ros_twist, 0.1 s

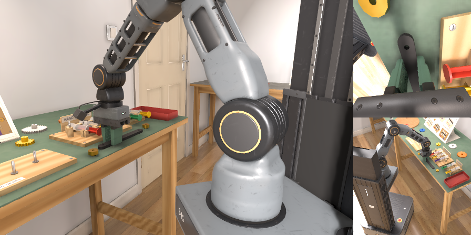R 309 -338 15, 0 0 -100, 71 -70 0, 21. Base. Camera 325 390 259, -28 -93 -24, -96 28 1

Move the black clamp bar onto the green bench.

twist: {linear: {x: 0.000, y: 0.000, z: 0.000}, angular: {x: 0.00, y: 0.00, z: 0.00}}
gripper: {position: 0.038}
cmd_vel: {linear: {x: 0.000, y: 0.000}, angular: {z: 0.00}}
